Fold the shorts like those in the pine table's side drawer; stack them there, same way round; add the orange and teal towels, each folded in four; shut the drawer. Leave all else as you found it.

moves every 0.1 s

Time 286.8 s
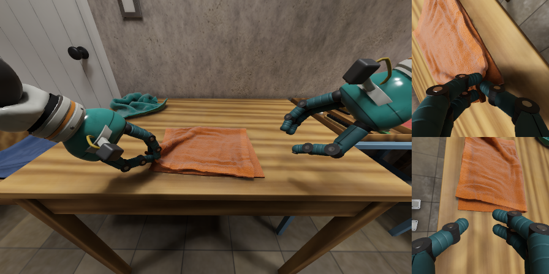C535 R545540309442577528500466594032t500475645i512524647m488524647e629502237 L468554310543579544445562444000t500508646i512494647m488497647e383515240 E500534

L503502495
L503502496
L503503496
L503503495
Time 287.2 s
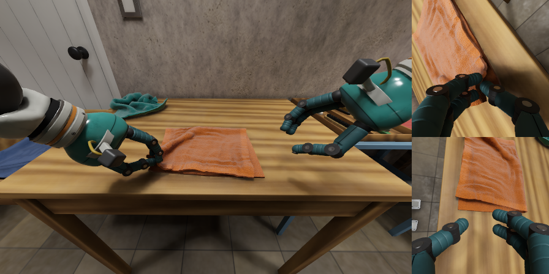C535 R545540309442577528500466594032t500475645i512524647m488524647e629502237 L469555308543579544445562444000t500508646i512494647m488497647e383517239 E500534

L503502496
L502501497
hold
hold
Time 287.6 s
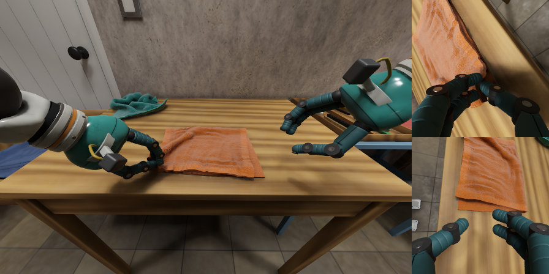C535 R545540309442577528500466594032t500475645i512524647m488524647e629502237 L470555307543579544445562444000t500508646i512494647m488497647e384517239 E500534

hold
R493501502499500500500 L500501503
R485502503498500499500 L501501505
R477504504497500499500 L501502504498500500500
